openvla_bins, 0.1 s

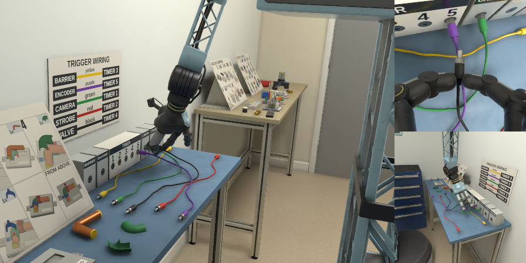R -116 58 1420, -29 73 62, 60 -37 71, 7, tips 0 -17 158, 30 103 173, 0 13 161, -30 102 173. Camera 1350, 6 -97 -25

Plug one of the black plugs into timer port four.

119 133 127 130 114 123 0 128 128 128 128 128 128 128 128 128 128 127 128
